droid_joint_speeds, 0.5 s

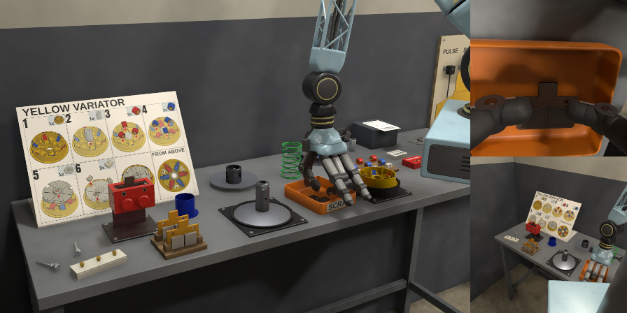R joints 25 40 18 139 -48 13 -113, 439 -38 30, -10 6 -99, -87 48 11, 31, tips 0 -28 158, 30 122 159, 0 26 160, -30 122 159. Torso joints 609. Camera 68 1185 568, 44 -84 -33, -89 -46 0

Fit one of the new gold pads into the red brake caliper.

[0.03, -0.14, 0.05, 0.06, 0.03, 0.03, 0.00, 0.79, 0.000, 0.000, 0.000, 0.000, 0.000, 0.000, 0.000, 0.000, 0.000, 0.000, 0.000, 0.000, 0.000]
